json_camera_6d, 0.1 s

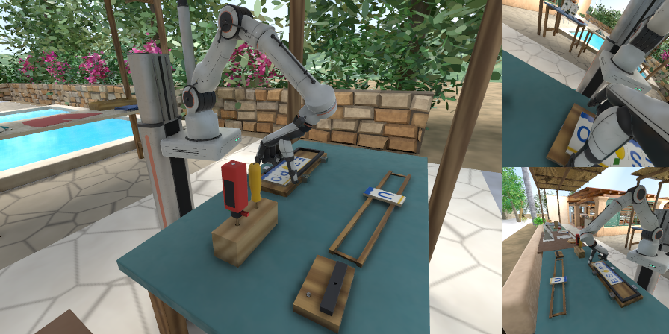R 82 25 872, -4 96 29, -83 -20 53, 99, tips 22 -15 175, 22 148 176, 9 62 105, -14 57 94, -31 56 84. Base. Camera 419, -4 -92 -39
{"arm": {"position": [0.082, 0.025, 0.872], "rotation": [-0.563, 0.216, -0.798, -0.826, -0.197, 0.529], "gripper": 0.099, "thumb": [0.022, -0.015, 0.175], "index": [0.022, 0.148, 0.176], "middle": [0.009, 0.062, 0.105], "ring": [-0.014, 0.057, 0.094], "little": [-0.031, 0.056, 0.084]}, "base": [0.000, 0.000, 0.000]}

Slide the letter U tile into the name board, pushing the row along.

{"arm": {"position": [0.089, 0.014, 0.862], "rotation": [-0.482, 0.224, -0.847, -0.876, -0.157, 0.457], "gripper": 0.099, "thumb": [0.022, -0.015, 0.175], "index": [0.022, 0.148, 0.177], "middle": [0.009, 0.062, 0.105], "ring": [-0.014, 0.057, 0.093], "little": [-0.030, 0.056, 0.084]}, "base": [0.000, 0.000, 0.000]}
